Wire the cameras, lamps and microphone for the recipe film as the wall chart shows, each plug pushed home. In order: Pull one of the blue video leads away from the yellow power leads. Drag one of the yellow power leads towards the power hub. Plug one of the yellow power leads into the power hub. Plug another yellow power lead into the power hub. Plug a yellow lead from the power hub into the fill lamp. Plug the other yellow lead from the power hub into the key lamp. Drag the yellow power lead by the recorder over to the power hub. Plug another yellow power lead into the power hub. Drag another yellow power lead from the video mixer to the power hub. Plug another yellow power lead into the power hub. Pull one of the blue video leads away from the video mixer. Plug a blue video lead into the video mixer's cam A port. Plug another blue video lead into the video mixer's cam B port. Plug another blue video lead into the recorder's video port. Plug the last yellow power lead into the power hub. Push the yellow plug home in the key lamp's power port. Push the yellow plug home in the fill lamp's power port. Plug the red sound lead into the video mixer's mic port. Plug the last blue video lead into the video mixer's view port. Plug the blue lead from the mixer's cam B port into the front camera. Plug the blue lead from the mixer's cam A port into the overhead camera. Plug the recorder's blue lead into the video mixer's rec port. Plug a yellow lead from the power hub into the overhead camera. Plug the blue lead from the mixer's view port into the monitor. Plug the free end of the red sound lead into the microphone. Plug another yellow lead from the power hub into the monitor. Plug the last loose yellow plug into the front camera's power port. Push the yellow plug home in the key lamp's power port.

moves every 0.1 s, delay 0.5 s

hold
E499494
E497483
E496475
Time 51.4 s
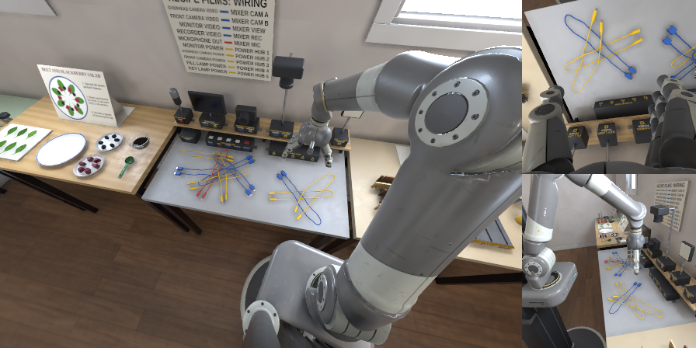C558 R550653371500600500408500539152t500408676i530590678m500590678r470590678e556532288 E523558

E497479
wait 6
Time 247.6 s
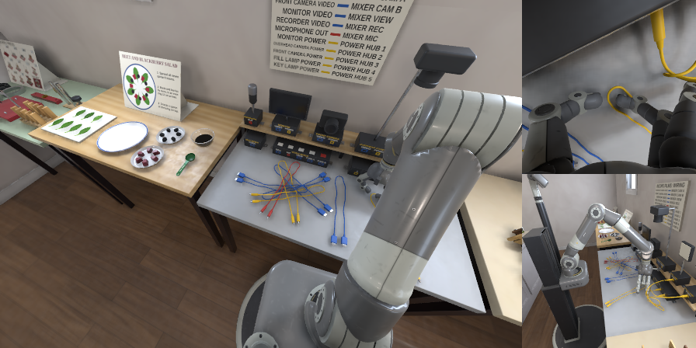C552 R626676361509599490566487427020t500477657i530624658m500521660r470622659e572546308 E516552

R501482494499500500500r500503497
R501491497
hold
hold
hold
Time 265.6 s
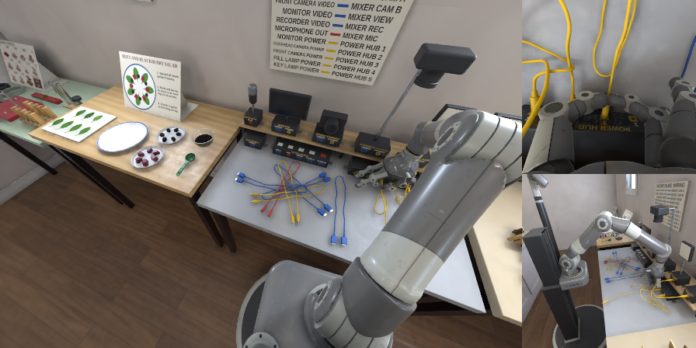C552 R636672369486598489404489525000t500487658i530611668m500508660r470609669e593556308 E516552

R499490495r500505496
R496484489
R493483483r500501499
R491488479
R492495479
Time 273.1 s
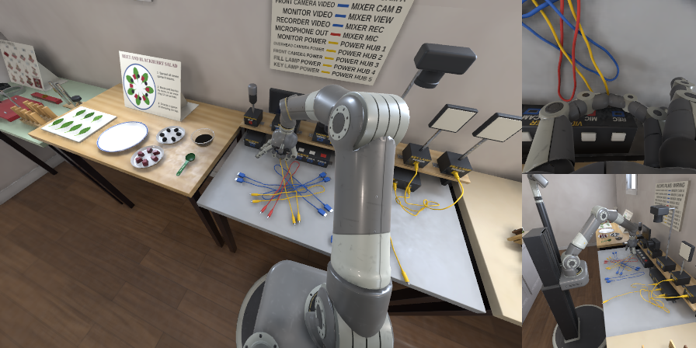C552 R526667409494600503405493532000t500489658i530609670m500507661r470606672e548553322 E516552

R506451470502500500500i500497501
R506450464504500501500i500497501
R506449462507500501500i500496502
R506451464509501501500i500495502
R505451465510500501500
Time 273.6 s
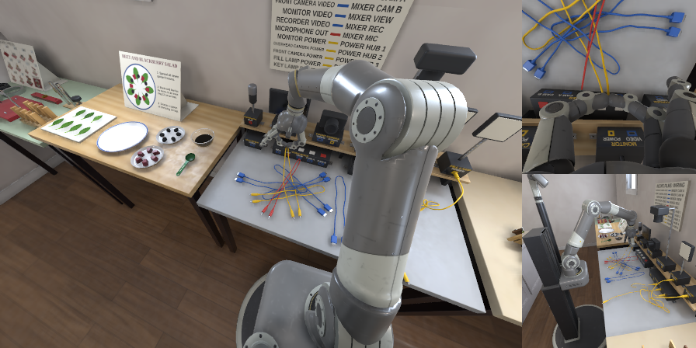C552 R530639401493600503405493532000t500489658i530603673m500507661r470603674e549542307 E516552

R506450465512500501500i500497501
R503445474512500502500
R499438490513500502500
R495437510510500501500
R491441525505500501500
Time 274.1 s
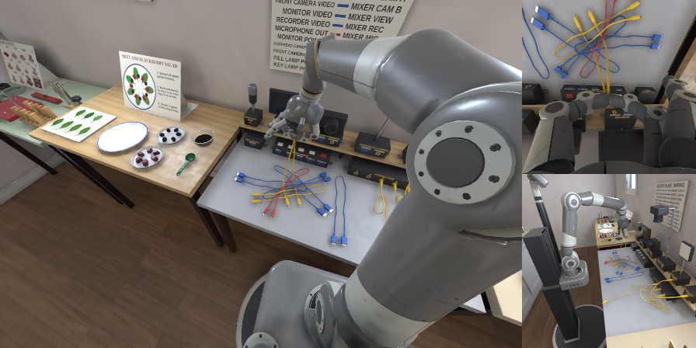C552 R533609380492598520406486530000t500489658i530596676m500507661r470602674e547526270 E516552

R489447535
R489451536
R491460529500500501500
R494475519
R497488510
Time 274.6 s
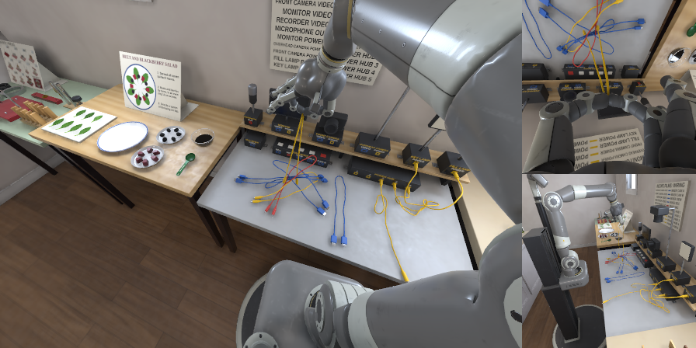C552 R532579377489592539406478526000t500489658i530595676m500507661r470601674e545525252 E516552

R499496504
hold
hold
hold
hold
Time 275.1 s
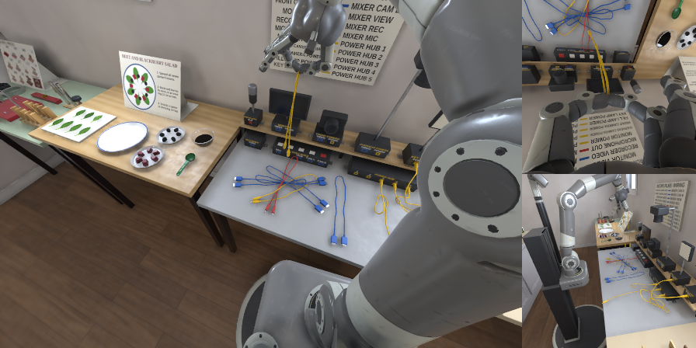C552 R528558391488592539406477526000t500489658i530595676m500507661r470601674e547527271 E516552

hold
hold
hold
hold
hold
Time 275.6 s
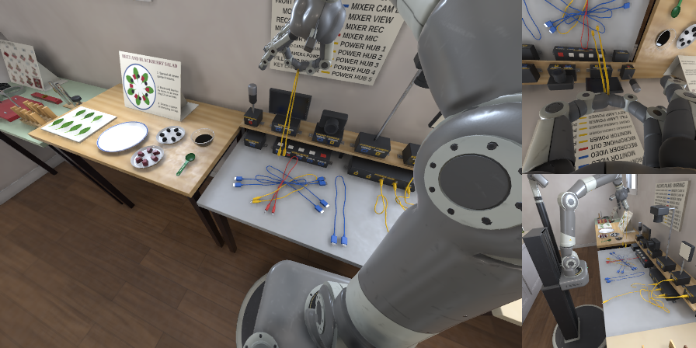C552 R528557392488591539406477526000t500489658i530595676m500507661r470601674e547527273 E516552

hold
hold
hold
hold
hold
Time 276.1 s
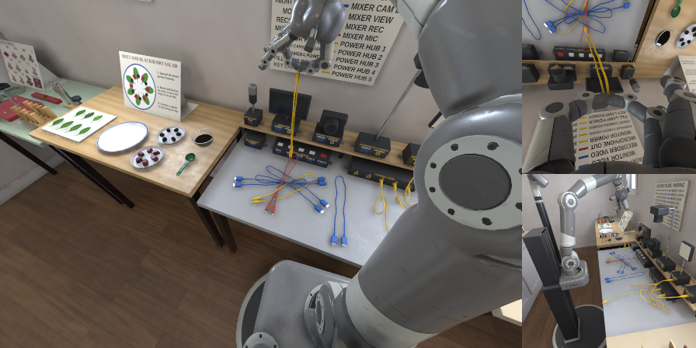C552 R528557392488591539406477526000t500489658i530595676m500507661r470601674e547527273 E516552

hold
hold
hold
hold
hold
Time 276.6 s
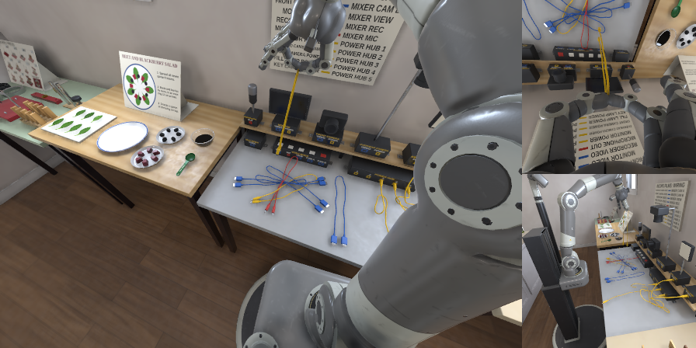C552 R528557392488591539406477526000t500489658i530595676m500507661r470601674e547527273 E516552

hold
hold
hold
hold
hold
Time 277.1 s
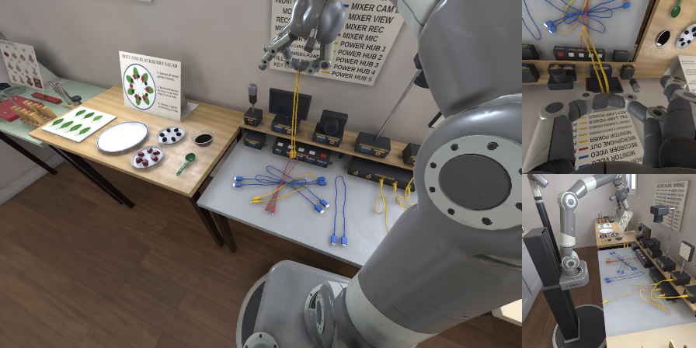C552 R528557392488591539406477526000t500489658i530595676m500507661r470601674e547527273 E516552

hold
hold
hold
hold
hold
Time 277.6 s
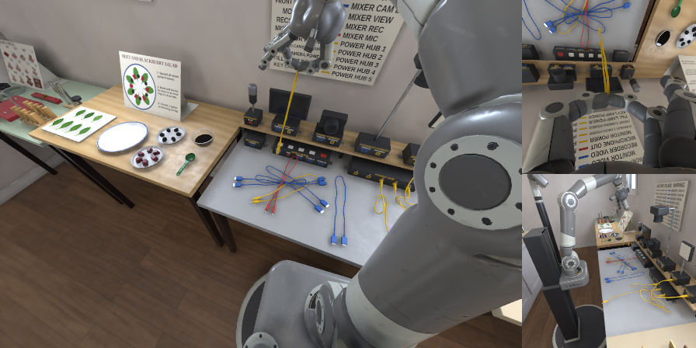C552 R528557392488591539406477526000t500489658i530595676m500507661r470601674e547527273 E516552

hold
hold
hold
hold
hold
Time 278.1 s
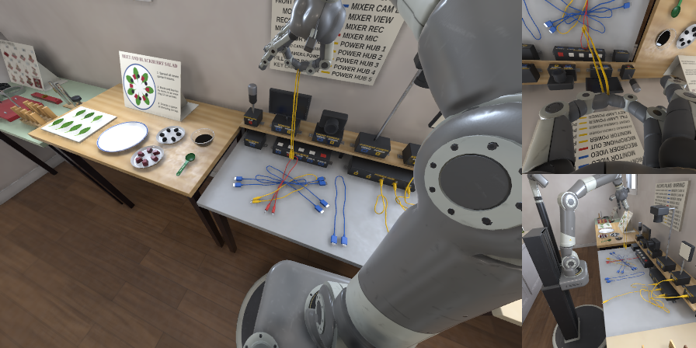C552 R528557392488591539406477526000t500489658i530595676m500507661r470601674e547527273 E516552

hold
hold
hold
hold
hold
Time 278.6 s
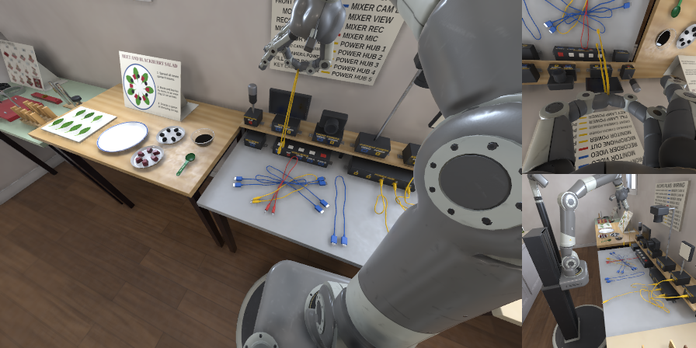C552 R528557392488591539406477526000t500489658i530595676m500507661r470601674e547527273 E516552

hold
hold
hold
hold
hold
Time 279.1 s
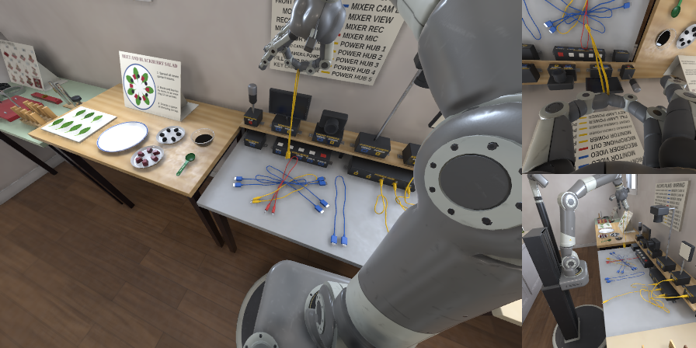C552 R528557392488591539406477526000t500489658i530595676m500507661r470601674e547527273 E516552

hold
hold
hold
hold
hold
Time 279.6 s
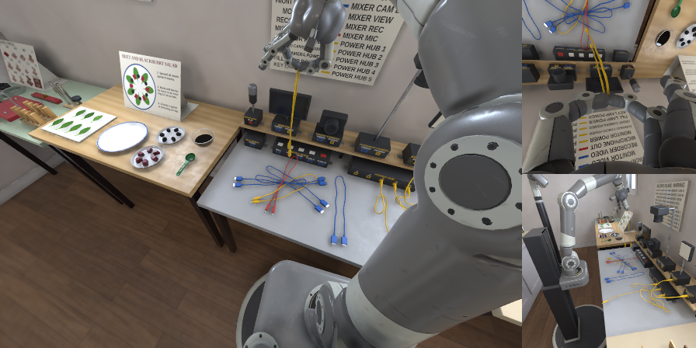C552 R528557392488591539406477526000t500489658i530595676m500507661r470601674e547527273 E516552

hold
hold
hold
hold
hold
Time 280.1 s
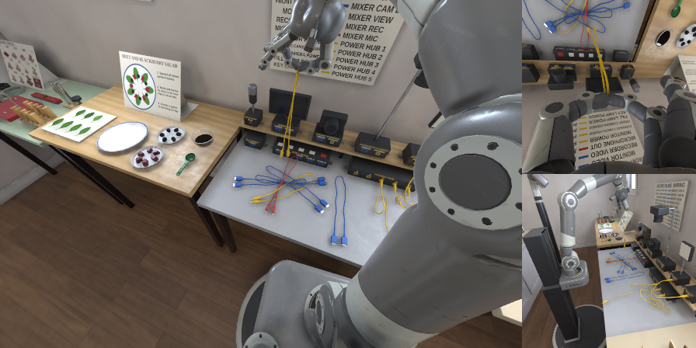C552 R528557392488591539406477526000t500489658i530595676m500507661r470601674e547527273 E516552

hold
hold
hold
hold
hold
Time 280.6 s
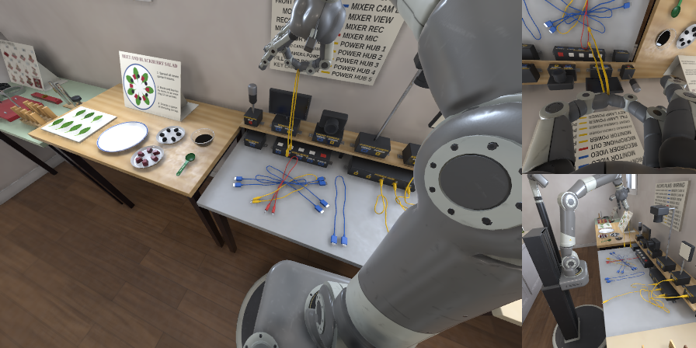C552 R528557392488591539406477526000t500489658i530595676m500507661r470601674e547527273 E516552

hold
hold
hold
hold
hold
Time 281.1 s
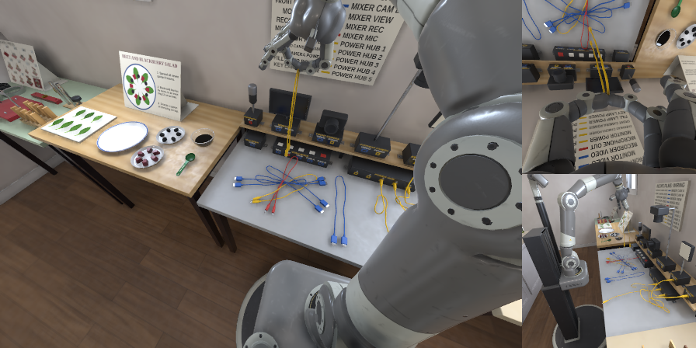C552 R528557392488591539406477526000t500489658i530595676m500507661r470601674e547527273 E516552

hold
hold
hold
hold
hold
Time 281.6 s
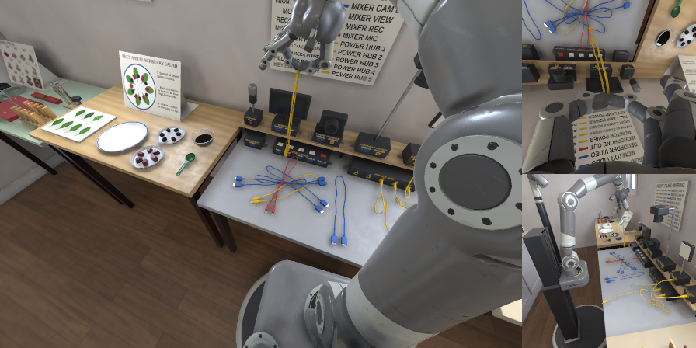C552 R528557392488591539406477526000t500489658i530595676m500507661r470601674e547527273 E516552

hold
hold
hold
hold
hold
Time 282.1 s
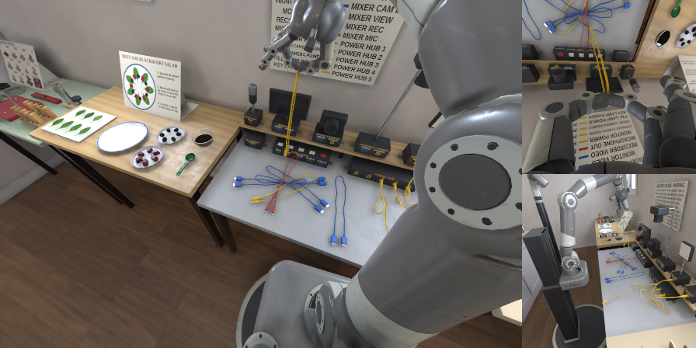C552 R528557392488591539406477526000t500489658i530595676m500507661r470601674e547527273 E516552

hold
hold
hold
hold
B497500500
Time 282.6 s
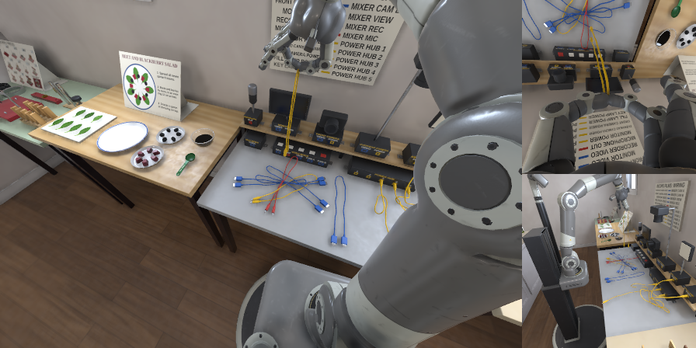C552 R528557392488591539406477526000t500489658i530595676m500507661r470601674e547527273 E516552

B487500500
B471500500
B458500500
B453500500
B458500500
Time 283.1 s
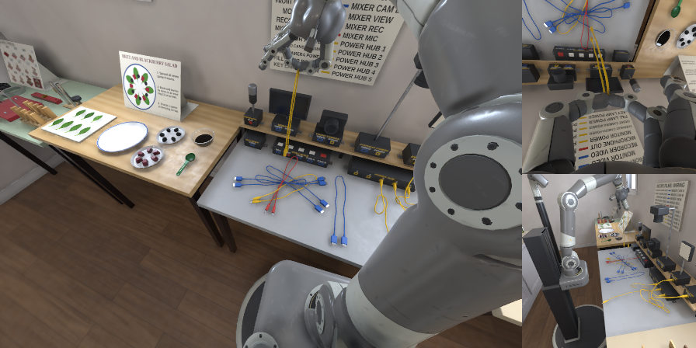C552 R528557392488591539406477526000t500489658i530595676m500507661r470601674e547527273 E516552

B469500500
B484500500
hold
hold
hold
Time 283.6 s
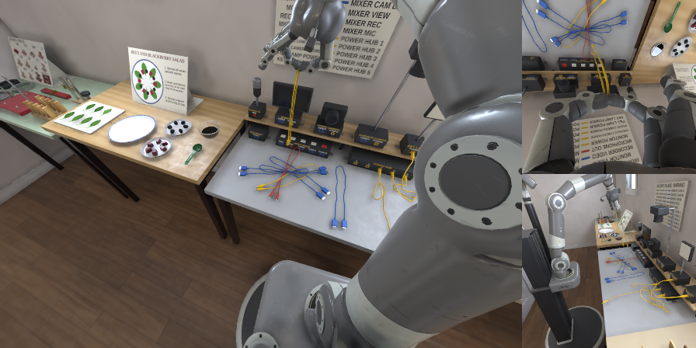C552 R528557392488591539406477526000t500489658i530595676m500507661r470601674e548527276 E516552

hold
hold
hold
hold
hold
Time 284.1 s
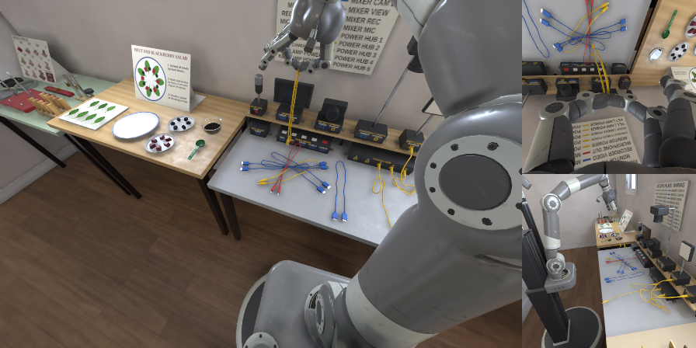C552 R528558392488591539406477526000t500489658i530595676m500507661r470601674e547527272 E516552

hold
hold
hold
hold
hold
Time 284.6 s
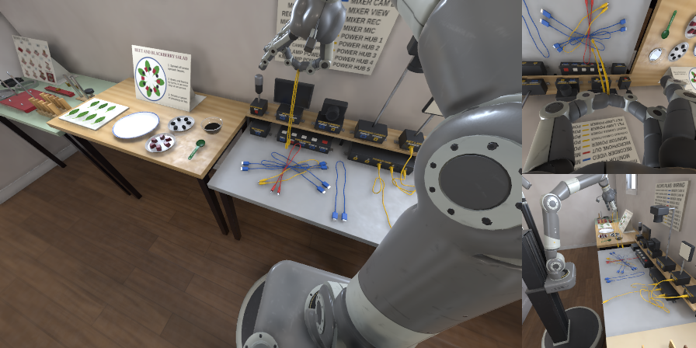C552 R528557392488591539406477526000t500489658i530595676m500507661r470601674e547527273 E516552

hold
hold
hold
hold
hold
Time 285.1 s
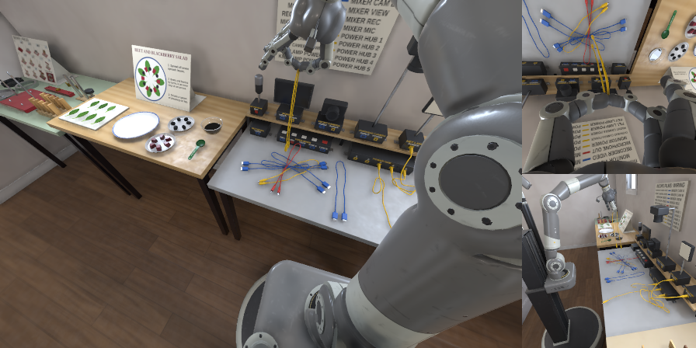C552 R528557392488591539406477526000t500489658i530595676m500507661r470601674e547527273 E516552

hold
hold
Re505500501
hold
hold
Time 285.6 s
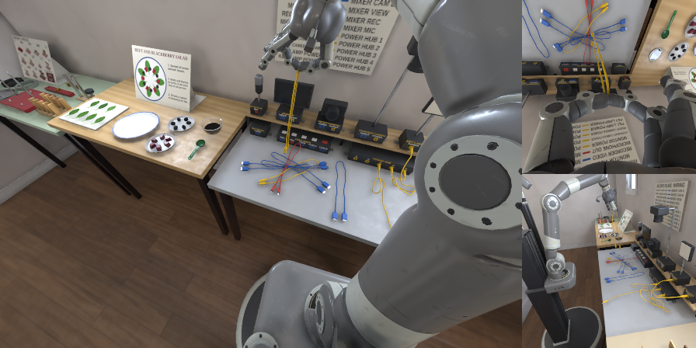C552 R528557392488591539406477526000t500489658i530595676m500507661r470601674e547527273 E516552

Re505500501
hold
Re506501501
hold
Re505500501
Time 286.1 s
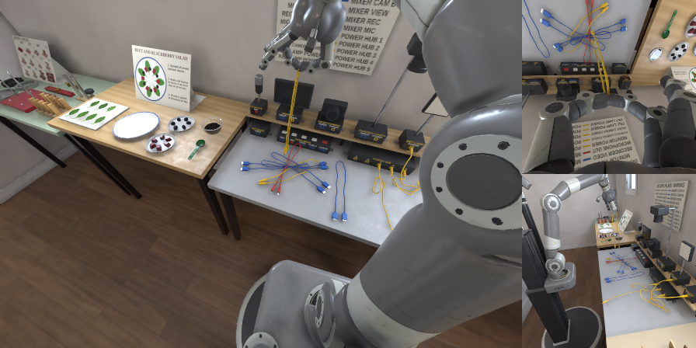C552 R528557392488591539406477526000t500489658i530595676m500507661r470601674e548527273 E516552

hold
Re507501501
hold
Re508501502
hold
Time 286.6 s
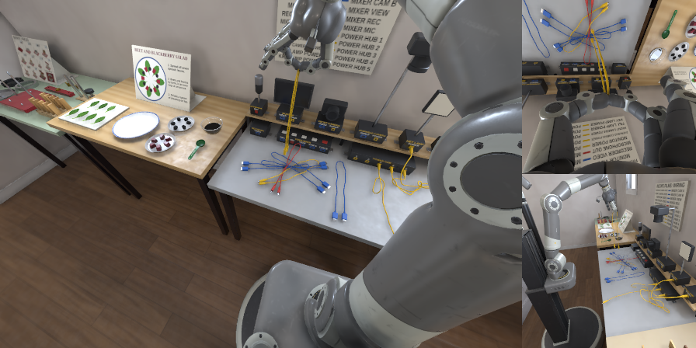C552 R528557392488591539406477526000t500489658i530595676m500507661r470601674e551527273 E516552

Re509501502
Re511502503
Re511502503
Re511502504
Re512503504
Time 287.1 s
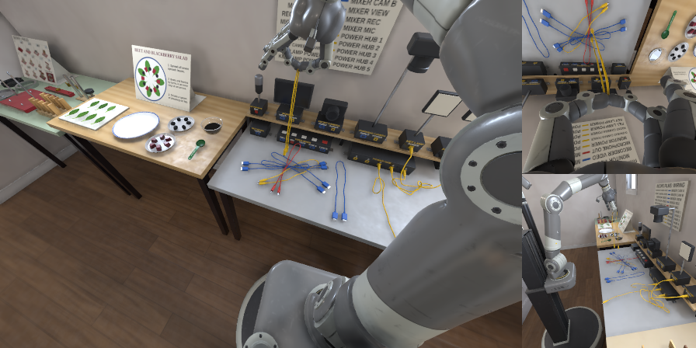C552 R528557392488591539406477526000t500489658i530595676m500507661r470601674e554528274 E516552

Re513503505
Re513504506
Re514504506
Re515505507
Re515506508
